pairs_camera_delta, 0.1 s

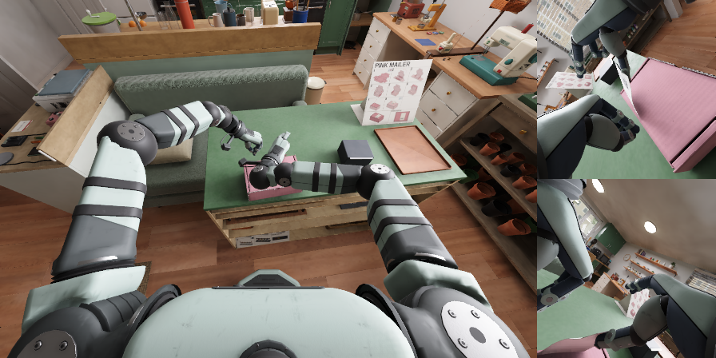R 41 -121 673, 17 -16 97, 46 -86 -22, 81, tips 16 -6 103, 20 88 105, 6 90 105, -9 34 55. L -55 -107 724, 0 54 84, -99 13 -9, 0, tips 7 -36 102, 18 -37 104, 2 -43 106, -11 -42 102. Base. Head 0 57. Camera 1540, 0 -54 -84

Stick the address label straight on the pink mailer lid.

R: position x=+3 y=+13 z=+3 rotation rx=+0.1 ry=+0.1 rz=+0.0 thumb thumb_x=+1 thumb_y=+0 thumb_z=+0 index index_x=+0 index_y=+2 index_z=+0 middle middle_x=+0 middle_y=+0 middle_z=+0 ring ring_x=+1 ring_y=+0 ring_z=+0 | L: position x=+0 y=+0 z=+0 thumb thumb_x=+1 thumb_y=-1 thumb_z=+0 index index_x=+1 index_y=-2 index_z=+0 middle middle_x=+0 middle_y=+3 middle_z=-2 ring ring_x=+0 ring_y=+0 ring_z=+0 | base forward=+0 left=+0 turn_left=+0.0
